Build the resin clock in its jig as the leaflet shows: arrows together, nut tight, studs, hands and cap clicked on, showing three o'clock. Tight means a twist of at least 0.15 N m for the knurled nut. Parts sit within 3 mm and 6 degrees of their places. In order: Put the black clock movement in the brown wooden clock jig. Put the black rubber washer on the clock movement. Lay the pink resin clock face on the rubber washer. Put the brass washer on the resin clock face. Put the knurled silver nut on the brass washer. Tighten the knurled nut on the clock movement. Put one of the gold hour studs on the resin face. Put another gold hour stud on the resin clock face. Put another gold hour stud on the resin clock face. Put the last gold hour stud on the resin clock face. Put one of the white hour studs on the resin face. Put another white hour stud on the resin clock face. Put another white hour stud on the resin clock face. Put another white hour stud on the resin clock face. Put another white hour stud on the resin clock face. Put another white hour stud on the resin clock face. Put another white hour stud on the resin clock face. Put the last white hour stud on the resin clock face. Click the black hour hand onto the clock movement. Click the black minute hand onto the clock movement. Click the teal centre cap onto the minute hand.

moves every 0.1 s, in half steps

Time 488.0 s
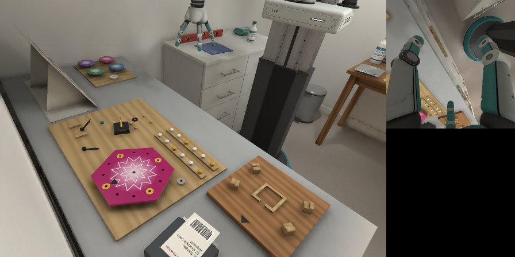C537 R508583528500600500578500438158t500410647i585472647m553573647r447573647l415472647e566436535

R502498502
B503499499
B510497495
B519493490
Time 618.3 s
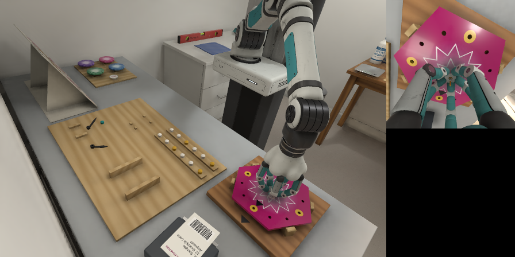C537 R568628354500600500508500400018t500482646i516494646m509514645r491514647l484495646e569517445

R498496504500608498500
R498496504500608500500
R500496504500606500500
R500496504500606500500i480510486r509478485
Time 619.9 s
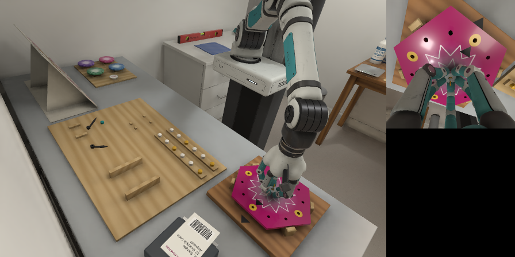C537 R568628355500600500476500597018t500482646i516495646m509514645r491514646l484494646e569517445

R500496504500520500500
hold
hold
Rt500512494i484507491m493487492r508484491l517505490
Rt500504498i494503497m497496497r502494497l506502497
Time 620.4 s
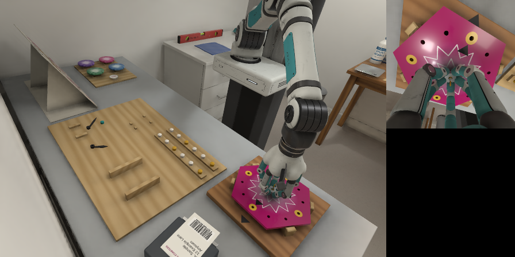C537 R568628355500600500480500598018t500482646i516495646m509514646r490514647l484494646e569517445

Rt500499500i501500500m500501500r500501500l499500500
hold
Rm500500499r500501500
Rt500500499i500500499m501500499r499500499l500500499
Rt500498499i502499499m502502499r498502499l498499499
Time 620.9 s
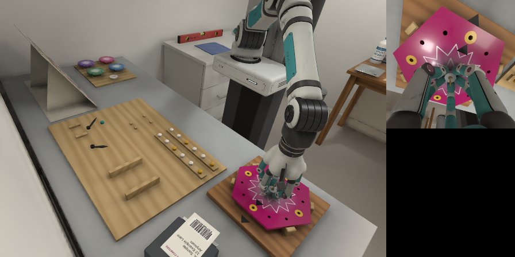C537 R568628355500600500480500598023t500479647i518494647m511515645r489516647l482493647e569517445

Rt500496499i504499499m503504500r497503499l496499499
Rt500496500m502503501r498503500
Rt500498501i503499501r498503501
R500498502498496500500m501501501l498500501
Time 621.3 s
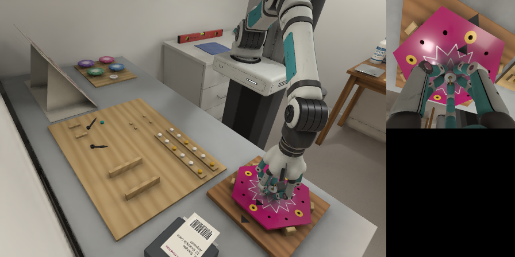C537 R568628355500600500480500598031t500476647i522493646m513519646r487519646l478492646e569517445

R500498502498480500500
R500496502500458500500
R500496502500430500500
R500498502500408500500
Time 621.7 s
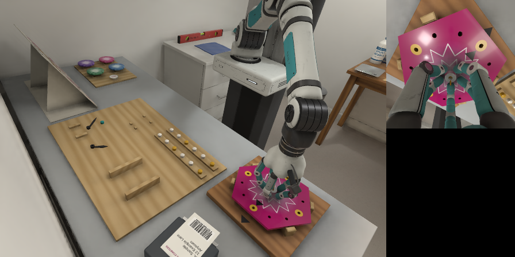C537 R568628355500600500444500583031t500476647i522492647m513519646r486519647l477493647e569517445

R500498504500396500500
R500498504500394500500
R500498502500394500500
R500498502500394500500
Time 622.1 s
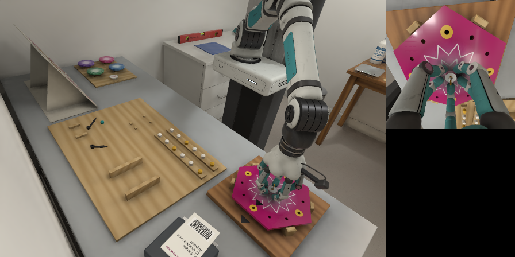C537 R568628355500600500402500520031t500476647i522492647m513519646r486519647l477493647e569517445

R500498502500392500500
R500496504500392500500
R500498502500394500500i501500500
R500498502500394500500
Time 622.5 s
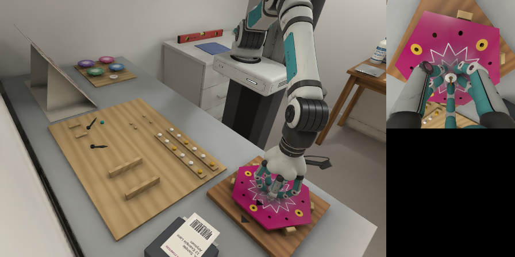C537 R568628355500600500417500444031t500476647i523492647m513519646r486519647l477493647e569517445

R500498502500394500500
R500496504500394500500
R500498504500394500500
R500498502500394500500
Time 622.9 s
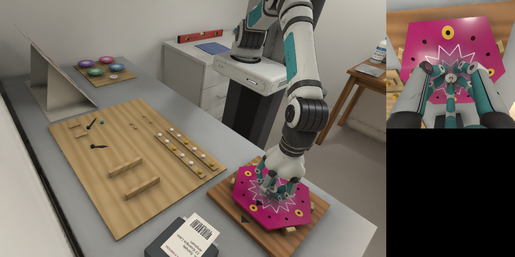C537 R568628355500600500481500402031t500476647i523492647m513519646r486519647l477493647e569517445

R500498502500392500500
R500496502500392500500
R500496504500394500500
R500498502500394500500
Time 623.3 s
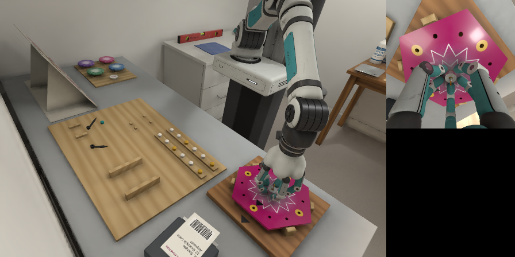C537 R568628355500600500556500417031t500476647i523492647m513519646r486519647l477493647e569517445

R500498502500394500500
R500498502500394500500
R500496504500394500500
R500498504500394500500
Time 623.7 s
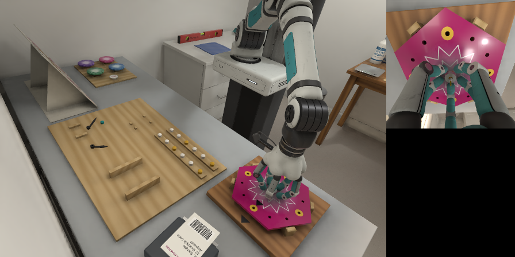C537 R568628355500600500598500481031t500476647i523492647m513519646r486519647l477493647e569517445

R500498502500394500500
R500498502500392500500
R500496502498392500500
R500496504498394500500
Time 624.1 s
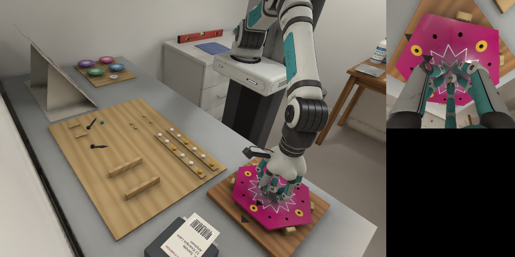C537 R568628354500600500582500557031t500476647i523492647m513519646r486519647l477493647e569517445

R500498504500394500500
R500498502500398500500
R500498502500418500500
R500496504500442500500
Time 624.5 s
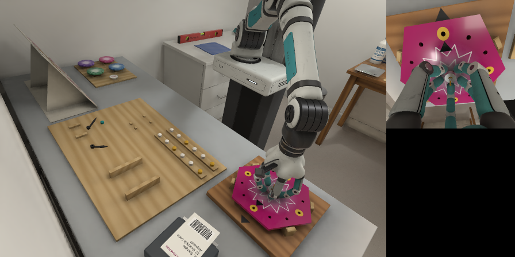C537 R568628355500600500530500595031t500476647i523492647m513519646r486519647l477493647e569517445

R500498504500470500500
R500498502
hold
R500496502500500500500
hold
Rt500503500i498501500m500499501r501498500l502501500
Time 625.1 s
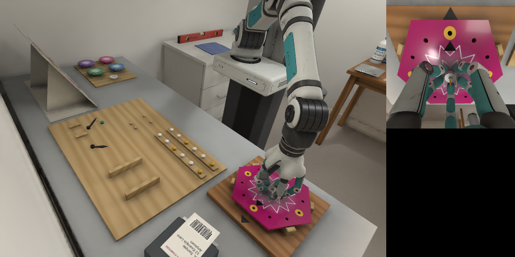C537 R568628355500600500522500598031t500476647i523492647m513519646r486519647l477493647e569517445

Rt500506500i495502500m498496501r503495500l505502500
Ri495502500m497496500l505502500
Rt500506500i494502500m496495500r503495500l505502500
Rt500506500i494502500m496495500r504495500l506502500
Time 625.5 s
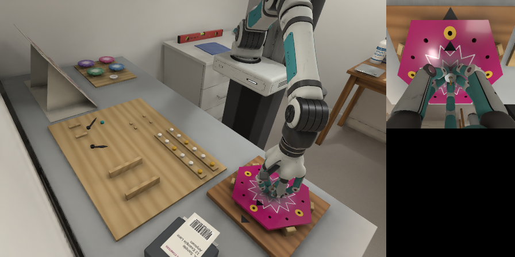C537 R568628354500600500522500598021t500482648i518494647m511515648r489515647l481494648e569517445

R500498504t500501499i494502499m499499499r501499499l501500499
Rt500507496i491503495m494492495r506492495l509503495
Rt500513492i484505489m489485489r511485489l518505489
R500498504498504500500t500516491i481506487m488483487r512483487l521507487
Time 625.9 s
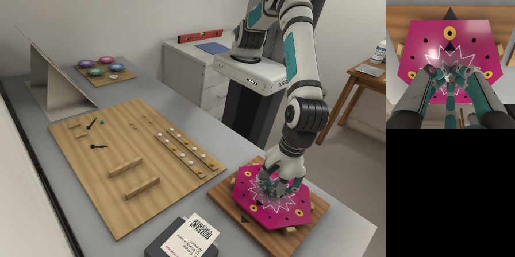C537 R568628355500600500522500598018t500483647i516495647m510513647r490514647l483495647e569517445

R500498504498520500500t500513493i485504490m490487490r510486490l517505490
R500496502500540500500i485504491r510487491
R500496502500570500500m489488491
R500496502500594500500r509487491l516505491
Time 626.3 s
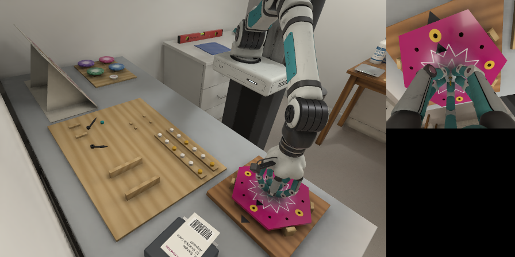C537 R568628355500600500557500582018t500483647i516495646m511513646r490514646l483495647e569517445

R500496504500604500500t500513493i484504490m488487490r510486490l517505490
R500496502500606500500t500515492i482505489m487485489r511484489l519506489
R500496502500606500500t500516491i480506487m486484487r512482487l522506487
R500496502500606500500t500517490i479506487m485483486r513482486l522507486
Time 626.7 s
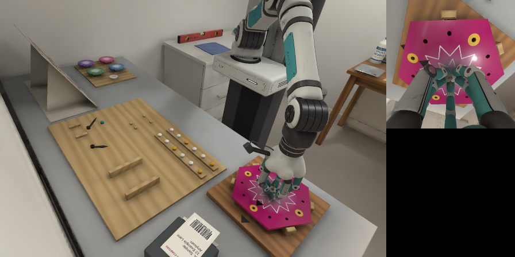C537 R568628354500600500598500518017t500483647i516495646m511513646r490513646l483495646e569517445

R500496504500608500500
R500496504500608500500
R500496504500606500500
R500496502500606500500
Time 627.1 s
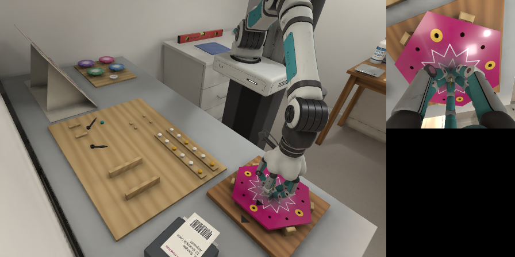C537 R568628355500600500582500443017t500483647i516495646m510513646r490514646l483495646e569517445

R500496502500606500500
R500496504500608500500
R500496504500608500500
R500496504500606500500
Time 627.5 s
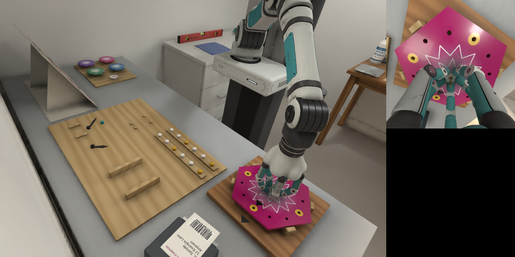C537 R568628355500600500517500401017t500483647i516495646m511513646r490514646l483495646e569517445

R500496502500606500500i479505487m484483486r513481486l523505486
R500496502500606500500
R500496504498608500500
R500496504498608500500
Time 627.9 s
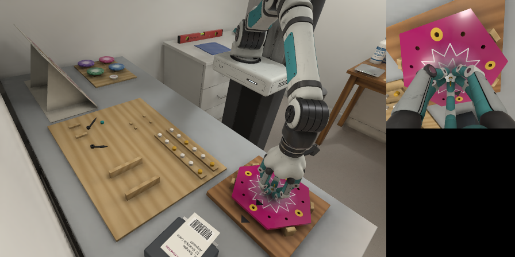C537 R568628355500600500442500418017t500483646i516495646m510513646r490514646l483494646e569517445

R500496504500606500500l522507486
R500496502500606500500
R500496504500606500500
R500496504498608500500
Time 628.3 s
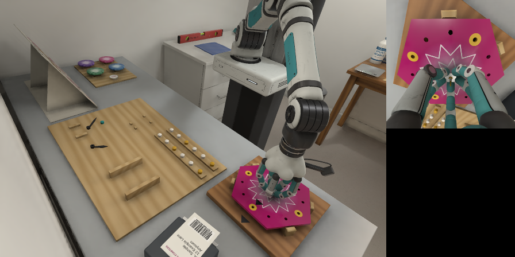C537 R568628355500600500402500483017t500483646i516495646m511513646r490514646l483495646e569517445

R500496504498608500500
R500496504500606500500
R500496504500606500500i478504487m483484486
R500496504500608500500
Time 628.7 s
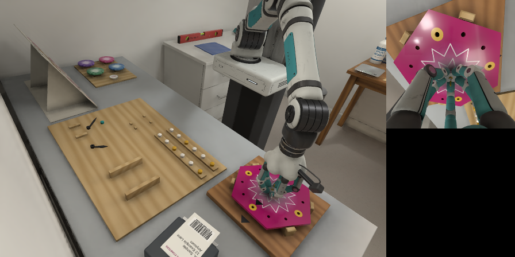C537 R568628355500600500418500558017t500483646i516495646m511513646r490514646l483495646e569517445

R500496504500608500500
R500496504500602500500
R500496504500582500500
R500496504500558500500
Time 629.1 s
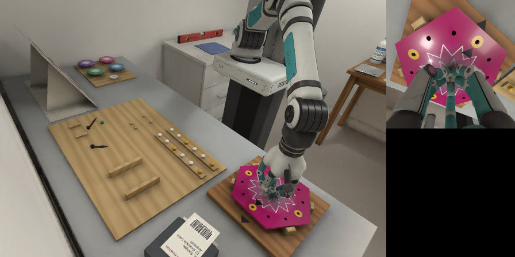C537 R568628355500600500471500596017t500483647i516495646m511513646r490514646l483495646e569517445

R500496504500532500500
hold
hold
Rt500513493i483504490m487488490r509485490l517505490
Rt500504498i494501497m495496497r503495497l506502497
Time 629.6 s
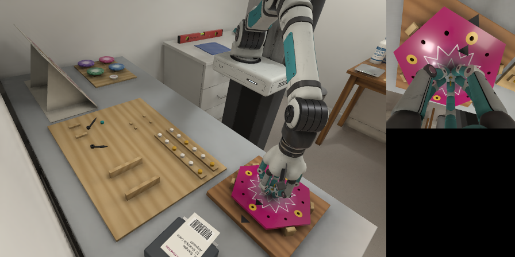C537 R568628355500600500480500598018t500483647i516495646m511513646r490514646l483495647e569517445

Rt500499500i501500500m500501500r500501500l499500500
hold
Rm500501500r500501500
Rt500500499i500500499m500501499r500500499l500500499
Rt500498499i502499499m501502499r498502499l498499499
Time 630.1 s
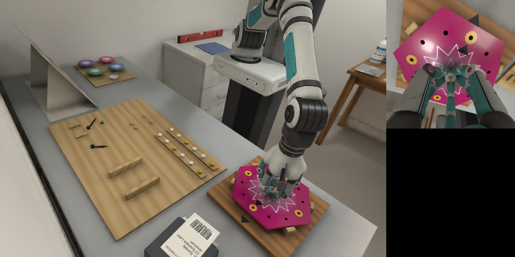C537 R568628355500600500480500598022t500481647i519494647m512515647r489515647l481494647e569517445

Rt500494499i505498499m503505499r497504499l495498499
Rt500494500i505498500m502504500r497504500
Rt500497501i503499501l497499501
R500498502500496500500
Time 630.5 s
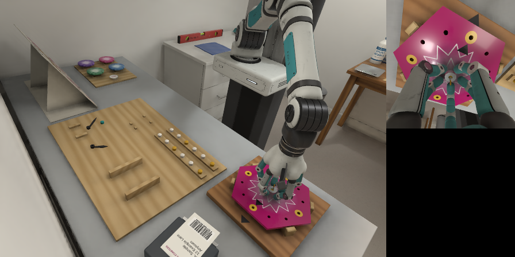C537 R568628355500600500480500598032t500475647i523492647m514519646r486519646l477492646e569517445

R500498502500482500500t500501500
R500498502498460500500l501500500
R500498502498432500500
R500498502500410500500
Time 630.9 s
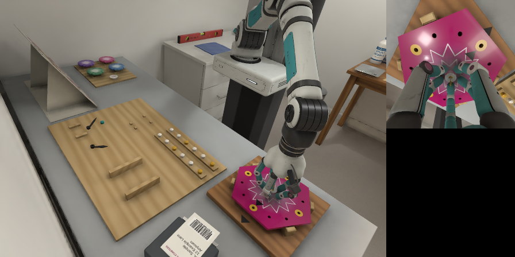C537 R568628355500600500445500584031t500476647i523493647m514519646r486519646l477492647e569516445

R500498502500400500500
R500496504500396500500
R500496504500396500500
R500498502500396500500
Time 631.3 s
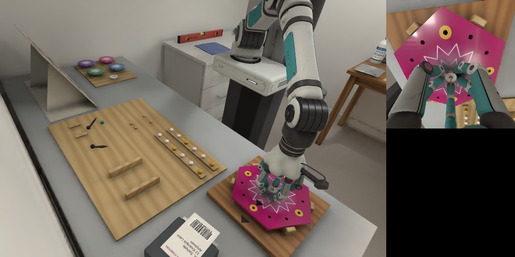C537 R568628355500600500403500523031t500476647i523493647m514519646r486519646l477492647e569517445

R500498502500398500500
R500498502500398500500
R500498504500396500500
R500498504500396500500
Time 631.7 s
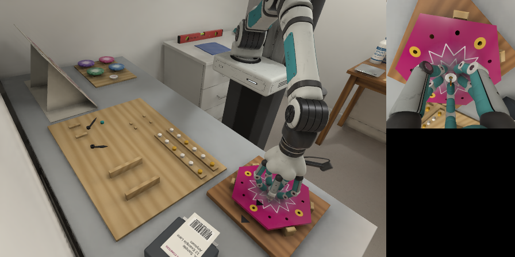C537 R568628355500600500414500449031t500476647i523493647m514519646r486519646l477492647e569517445

R500496502500398500500
R500496502500398500500
R500498502500396500500
R500498504500396500500
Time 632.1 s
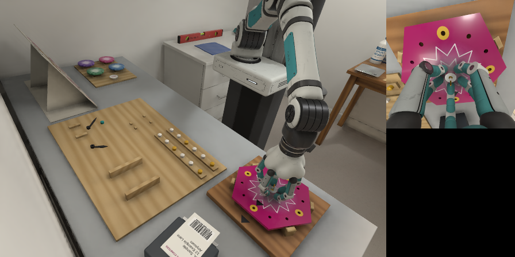C537 R568628355500600500473500404031t500476647i523493647m514519646r486519646l477492647e569517445

R500498502500396500500
R500496502500398500500
R500498502500398500500
R500498504500396500500
